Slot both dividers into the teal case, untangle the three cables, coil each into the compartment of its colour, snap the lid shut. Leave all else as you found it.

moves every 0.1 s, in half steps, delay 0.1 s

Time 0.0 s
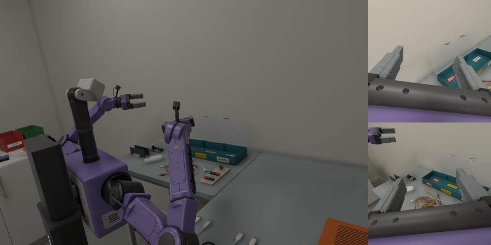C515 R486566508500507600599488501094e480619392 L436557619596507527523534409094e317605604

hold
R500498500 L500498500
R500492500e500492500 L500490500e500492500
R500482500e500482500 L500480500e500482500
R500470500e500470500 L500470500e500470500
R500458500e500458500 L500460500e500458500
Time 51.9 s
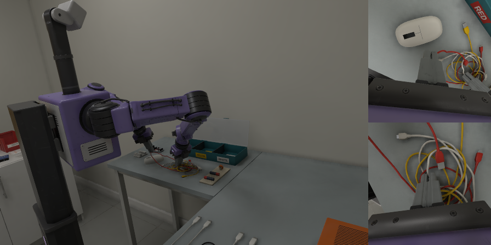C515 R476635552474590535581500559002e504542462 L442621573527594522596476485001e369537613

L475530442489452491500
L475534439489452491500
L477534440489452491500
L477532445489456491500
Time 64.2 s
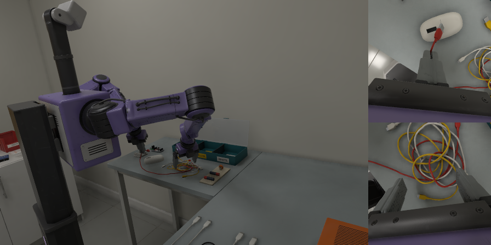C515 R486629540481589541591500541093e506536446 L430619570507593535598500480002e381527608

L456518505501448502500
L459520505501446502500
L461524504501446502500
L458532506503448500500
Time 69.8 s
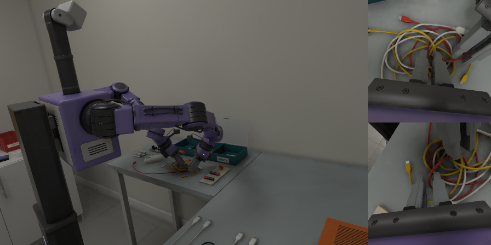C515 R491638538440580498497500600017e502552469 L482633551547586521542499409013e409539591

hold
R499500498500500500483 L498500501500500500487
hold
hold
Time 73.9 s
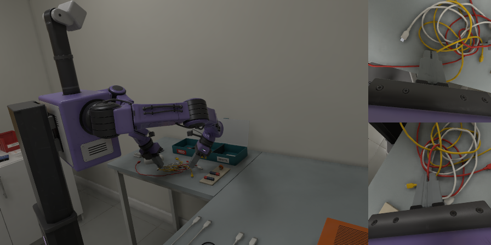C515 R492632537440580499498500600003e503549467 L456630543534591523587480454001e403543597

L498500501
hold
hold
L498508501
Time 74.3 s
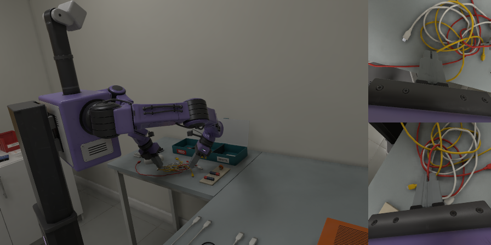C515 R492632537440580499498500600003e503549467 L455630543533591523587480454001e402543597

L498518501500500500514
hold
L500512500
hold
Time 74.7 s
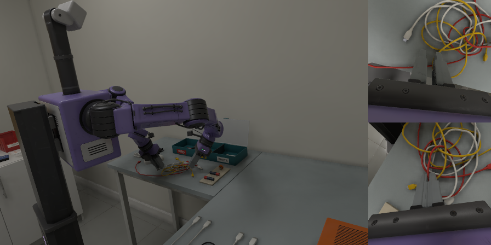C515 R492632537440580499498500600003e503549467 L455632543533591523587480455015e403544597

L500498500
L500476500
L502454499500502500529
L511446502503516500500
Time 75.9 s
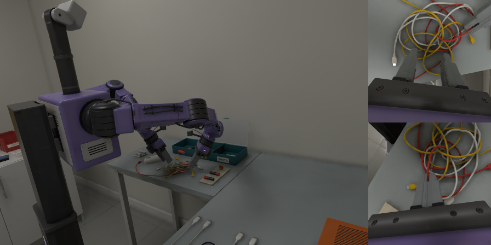C515 R492632537440580499498500600003e503549468 L466625544541590513551490414044e401535598

L548506505518574497500
L535504504513554498500
hold
L508500501504514499500
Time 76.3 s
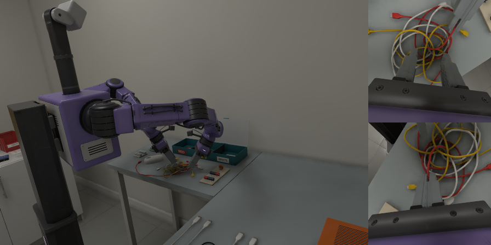C515 R492632537440580498498500600003e503549468 L473626545545589505514499401044e402533597

hold
hold
hold
hold
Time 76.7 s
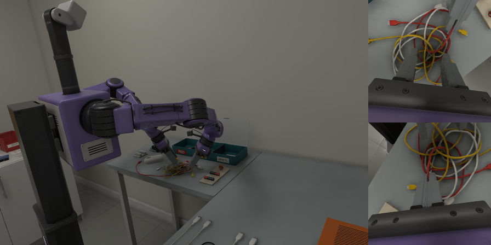C515 R492632537440580499498500600002e503549468 L474626545545589504507500400044e402532596

hold
hold
hold
L502516506499490498469
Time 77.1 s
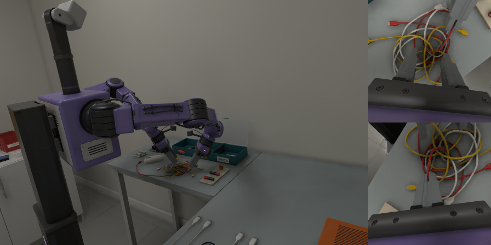C515 R492632537440580499498500600002e503549468 L475626545545589504507500400044e402532596

L505530514497482500500
L506542515498480501500
L507542513
L505542506500492500500
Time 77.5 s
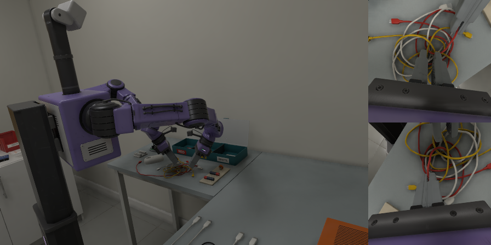C515 R492632537440580499498500600002e503549467 L475629547545589506514500401013e403535596

L504540505
L502528503
hold
L500506500
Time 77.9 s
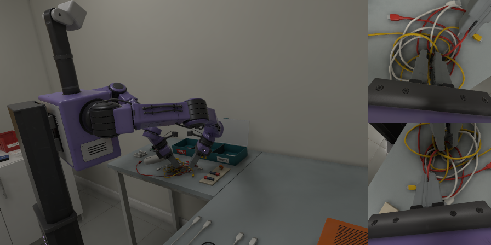C515 R492632537440580499498500600002e503549467 L476635548545589508518500402013e405539595

hold
hold
L500500500500500500487
hold
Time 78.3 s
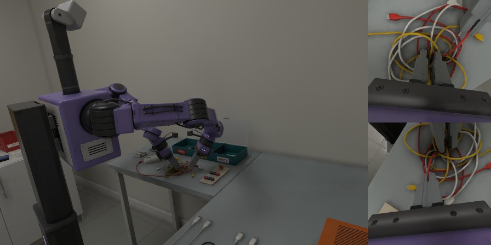C515 R492632537440580499498500600002e503549467 L476636548545589508518500402013e405540595

hold
hold
hold
hold
L480494497501494502500
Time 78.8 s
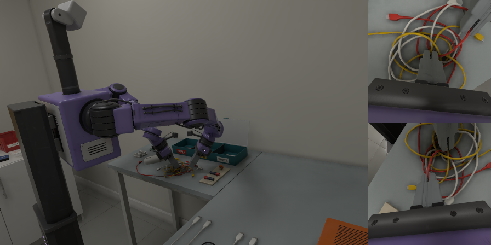C515 R492632537440580499498500600002e503549468 L476636548545589508518499402002e405540595

L461490494501488504500
L444484491502484506500
L437482491503482508500
L431480491503480508500
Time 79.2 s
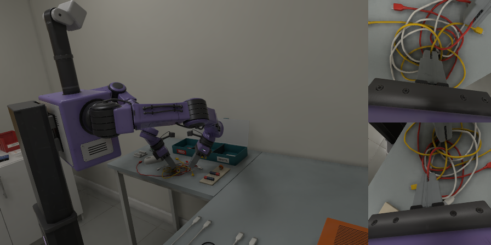C515 R492632537440580499498500600002e503549468 L470635547543590510523500403002e404539596

L431482491503480508500
L431482491503484508500
L431484491
L433484492
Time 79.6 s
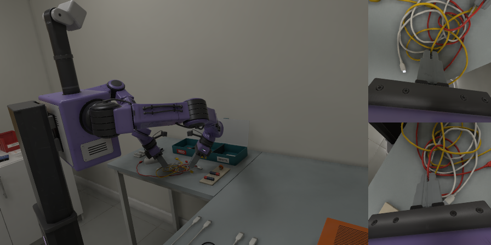C515 R492632537440580499498500600002e503549468 L460632545538591516532503405002e403535596

L435486493
L452492495500498500500
hold
L489498498
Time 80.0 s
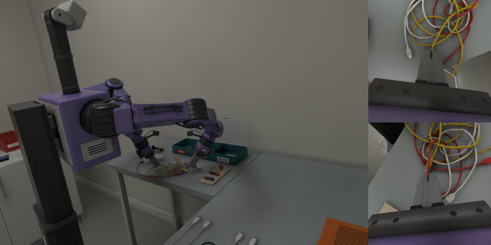C515 R492632538440580499498500600002e503549468 L451630544537591517534503406002e400533598

hold
hold
hold
hold
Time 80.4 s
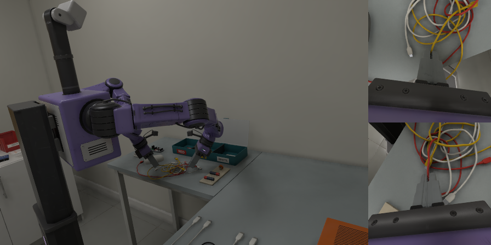C515 R492632537440580499498500600002e503549468 L450630544537591517534503406002e400533598

hold
hold
hold
hold
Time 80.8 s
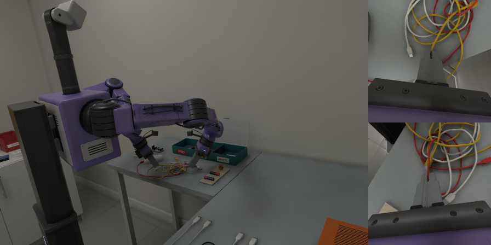C515 R492632537440580499498500600002e503549468 L450630544537591517534503406002e400533598

hold
hold
hold
hold
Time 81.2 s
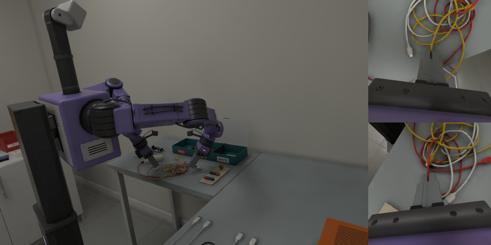C515 R492632537440580499498500600002e503549468 L450630544537591517534503406002e400533598

L488496514498504501500
L477494526497506500500
L467490539494508499500e441480535
L462490543494510499500
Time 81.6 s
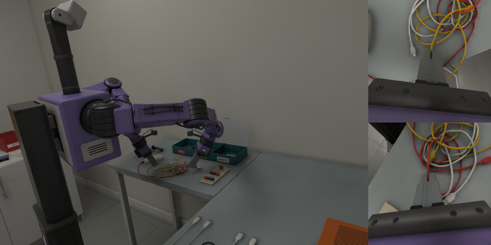C515 R492632537440580499498500600002e503549467 L448629546538591515532503405002e398532600

L459488545494510499500
L460488544494510499500
L460488544494510499500
L462490540494508499500
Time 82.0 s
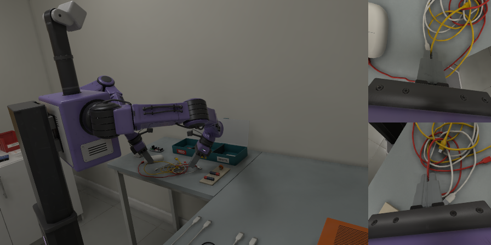C515 R492632537440580499498500600002e503549467 L442627553539592510527499404002e387529606

L471494528494506499500
L485496516
hold
hold
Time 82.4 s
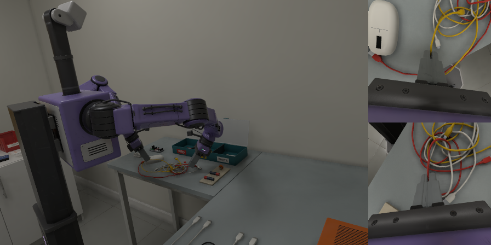C515 R492632538440580498498500600002e503549467 L438626558540592507524497403002e377527610

hold
hold
hold
L484484502496494505500
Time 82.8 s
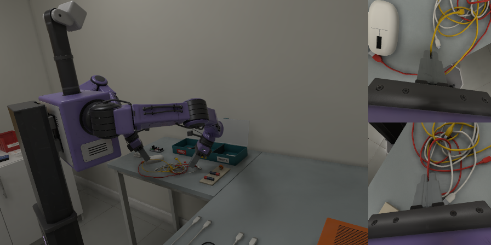C515 R492632537440580499498500600002e503549467 L438626558540592506524497403002e376527610

L471468501491486511500
L464458494487472519500
L466458480486458525500
L474462464486444525500
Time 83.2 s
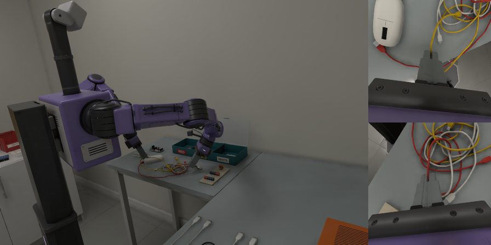C515 R492632538440580498498500600002e503549467 L434622558534594506533494406002e372525610

L482466451488436521500
L487472445489432513500
L490478443490430507500
L492484451490428500500
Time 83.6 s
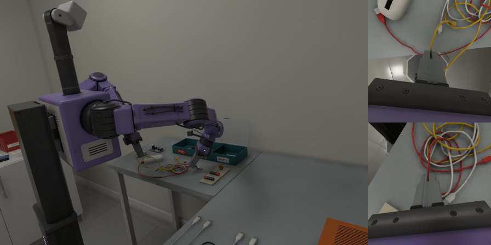C515 R492632537440580498498500600002e503549467 L431617551521597509563493422002e378523608

L496492461490428497500
L499498471490428493500
L501502474490430490500
L502504476489430488500
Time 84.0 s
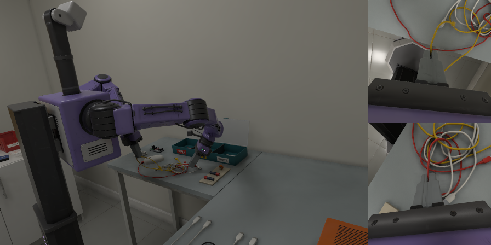C515 R492632537440580498498500600002e503549467 L431615545519598511587489452002e384526606

L501506477490430490500
L501508477488428494500
L502512479488428497500
L502516479488428497500
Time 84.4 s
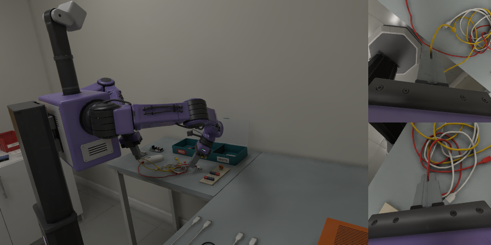C515 R492632537440580499498500600002e503549467 L431616541519597513598483489002e388531606

L501520482490428497500
L501524482492428496500
L501530484494428495500
L501536484495428494500e516576491
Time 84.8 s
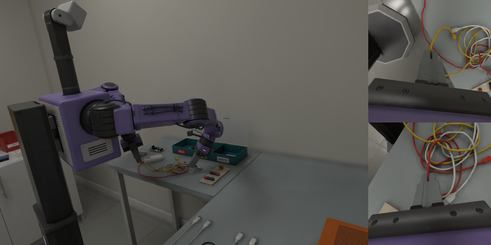C515 R492632537440580499498500600002e503549467 L431619539515598514594481528002e392538604

L501538487495428494500e506592491
L501540487495428494500e491616491
L500538490495432494500e477626489
L500528493496450495500e476602490
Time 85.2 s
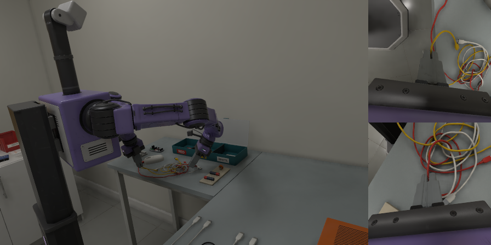C515 R492632537440580499498500600002e503549467 L431625536512598517576480561002e394551603

hold
hold
hold
hold
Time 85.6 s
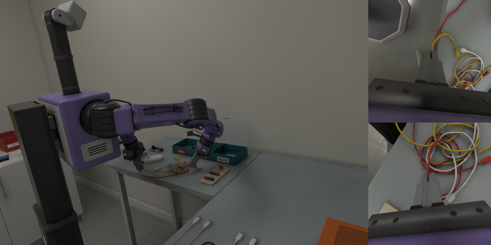C515 R492632537440580499498500600002e503549467 L431628536511598518564479574002e391563602

hold
R496508501 L502516503e490520497
R488516501 L505532504e484536495
R484524502 L507544507e476552490
R484526502500500500515 L507546507500500500515e473554490
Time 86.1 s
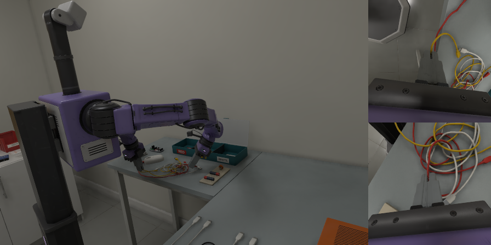C515 R492633537440580498498500600002e503550468 L432630536511598518564479574002e390565601

R488520501 L506536505
hold
hold
R500498500 L501498502
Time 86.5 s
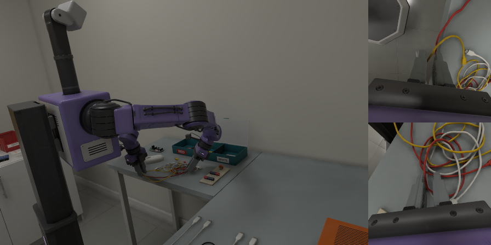C515 R490637538440580498498500600017e502552468 L433636537511598518564480574017e387572600

R513474501 L506472505e494502502
R524448500500500500540 L513444511500500500540e494498505
R536430501502508499540 L522420516500502500540e499484508
R536428501500520497540 L530412520502510499540
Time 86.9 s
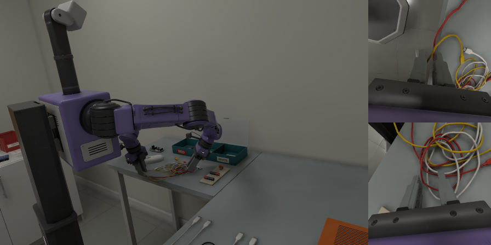C515 R491634538440580499498500600047e502550468 L434633538511598518564480574022e386572600

R528446504498544494537 L535428524507534500540
R519470509497566490500 L538456522514560499533
R511488512497582490500 L541480522517580500500
R505498514499590491500 L544496523520588500500
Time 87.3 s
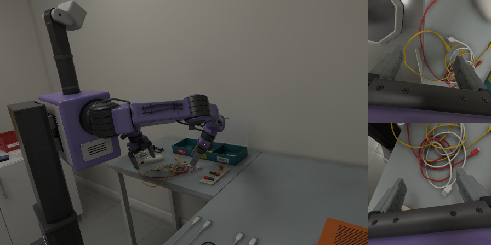C515 R496625538443582509516500599094e505545461 L438621541514597519574477564094e387567602

R503500515504594499500 L546504523520592500500
R503500515507596507500e503498416 L549506524522594499500
R505500514511594512500 L549508524522594499500
R504500512512588513500 L549508524523594501500
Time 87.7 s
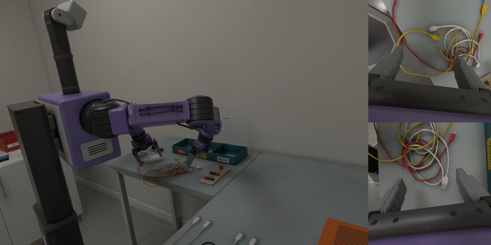C515 R497625541456583534560499580094e506544447 L446621544523595520594473519094e388561604

R501498509510564510500 L549510524527592500500
R502498506 L548510525533590501500
R502498503502516503500 L548508525537590500500
L549508526539588499500
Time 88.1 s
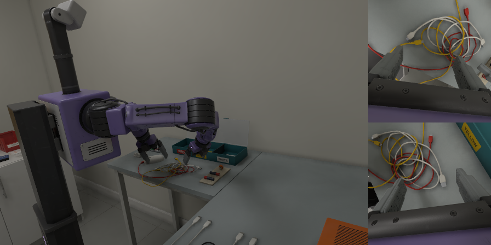C515 R497625542469579553586500551094e506543439 L453623548533593519591474468094e388555605

R500500500 L549508524539588499500
L549508524539588499500
L547508520539586499500
L544506520537580500500
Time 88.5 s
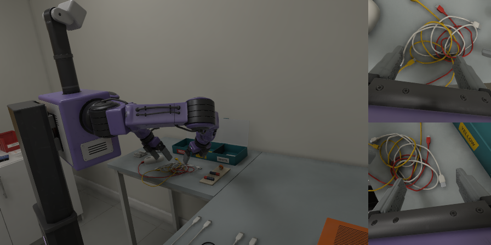C515 R497625542469579554587500549094e506543438 L461624552543588520565485426094e390550605

L531504515527558500500
L519502509
hold
hold
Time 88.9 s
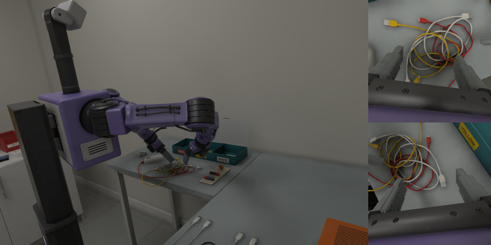C515 R497625542469579554587500549094e506543438 L467625554549585518535499406094e391546605

L500500500500502500500
hold
hold
hold
R495500511496476495460 L510498483501522502460
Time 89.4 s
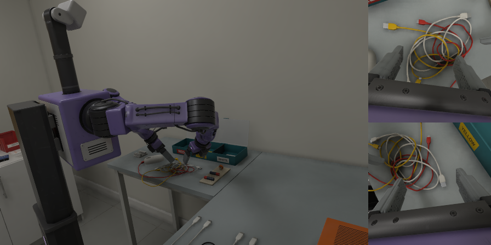C515 R497625542469579554587500549094e506543438 L467625554550585517533500406094e391546605

R490502520493450490460 L521498468501544504460
R485502531489428488460 L530496453500564507464
R483504535488418487486 L534496448500574510500
R483502537489414488500 L533494444500580510500
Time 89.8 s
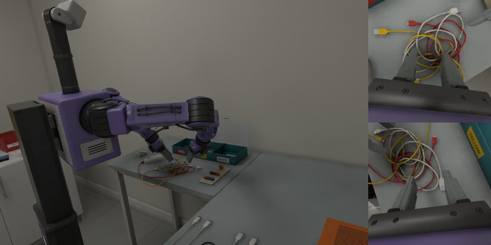C515 R496625544463581545576499565049e506544445 L469625550550586509516501401044e392545605

R483500535489418488500 L532494442500580510500e525486487
R488498524491440491500e483496589 L532492442499580508500e525488484
R492498513496464495500e488494555 L530492446500574507500
Re495496524 L523492461499554506500
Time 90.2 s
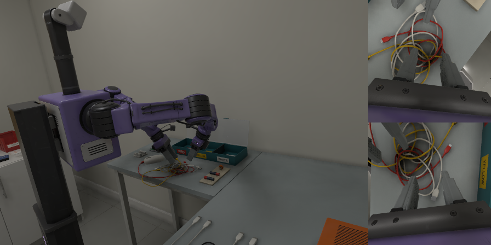C515 R494626550454586521542500591044e504545463 L474625542544589489474501403044e395543603

L512496476500532503500
hold
hold
hold
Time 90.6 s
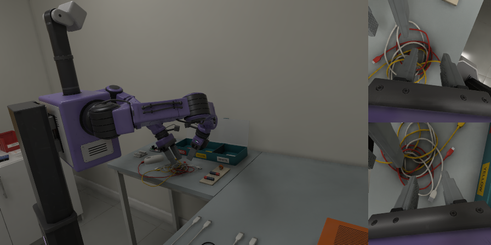C515 R494626550453586518535500594044e504544465 L477624537539590479453500412044e398542600

hold
hold
R497518500500500500468 L502518496500500500468
R491536501 L505536494
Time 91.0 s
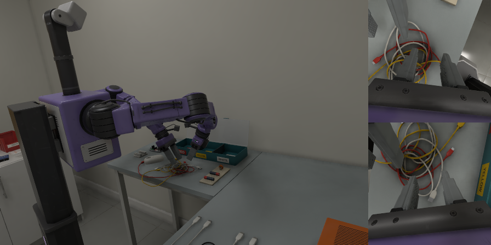C515 R494626550453586518535500594044e504544465 L477624537539590479452500412044e398542600

R490548503 L508548494
R491550504 L508548497
R492548503 L506546495
R492544503 L505542496
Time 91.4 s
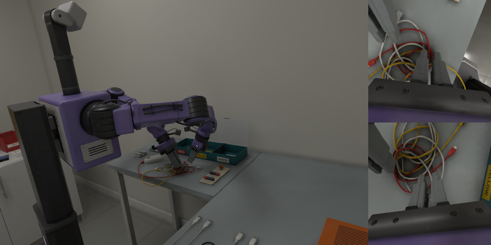C515 R493632550453586518535500594012e503547467 L478629536538590479452500412012e400545599

R493530500499502498500 L503530498
R496518501
hold
hold
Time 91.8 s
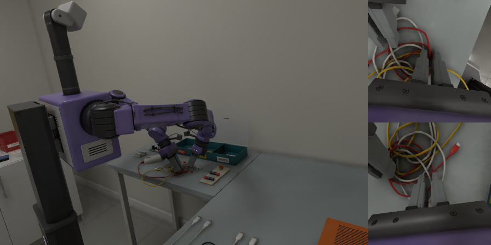C515 R492637551453587518536500593012e502550468 L479635536539590479452500412012e401549598

R500500500
R500500500500500500488 L500500500500500500488
hold
hold
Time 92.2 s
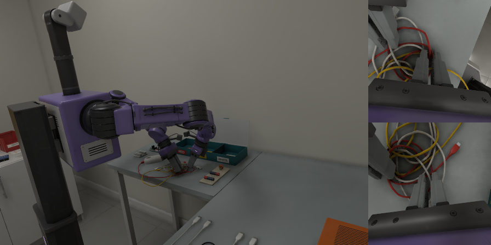C515 R491637551454587518536500593002e502550468 L479635536539590479452500412010e401549598

hold
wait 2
L495486506
L491474514
L485464523501498502500
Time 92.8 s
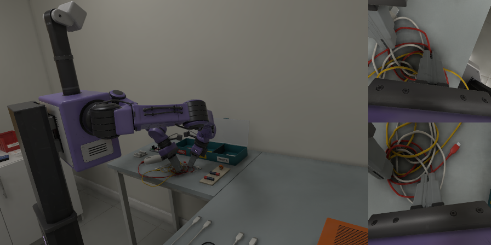C515 R491637551454587518536500593002e502551468 L479635536539590479452500412002e401549598

R500498500 L479466532503494500500
L475474540504488502500
L472482547506484501500
L469490550507482503500
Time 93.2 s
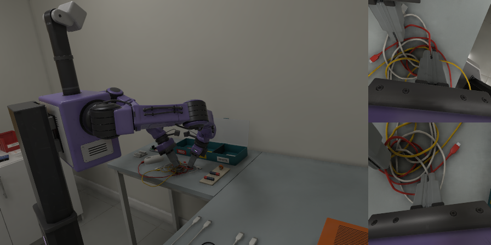C515 R492637551454587518536500593002e502550468 L476630540539590481454501411002e397545601

L469492552507480503500
L469494552507480503500
L469496552507478503500
L469496552508480501500
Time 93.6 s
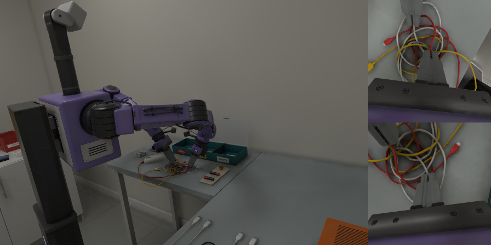C515 R492637551454587518536500593002e502550468 L471628548540591488463503407002e392542604

L470496551508480501500
L479498535
hold
L491500509501496502500
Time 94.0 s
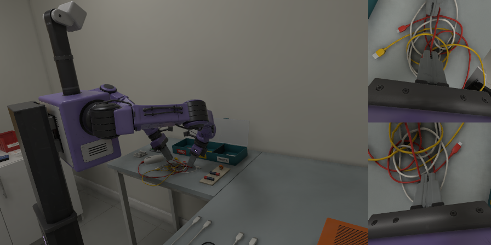C515 R491637551453586518536500593002e502551468 L467628556541591495473507404002e388540607

L495498504
hold
hold
L496504491
L493508480
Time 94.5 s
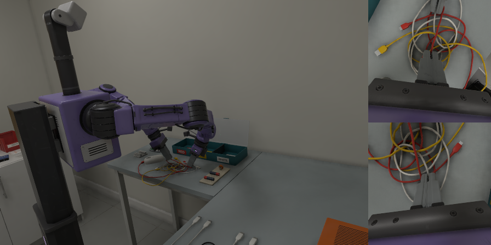C515 R491637551453586518536500593002e502551468 L467628557540591496475507404002e387540607

L490514470
L490516465
L491518464
L493516466500500500513
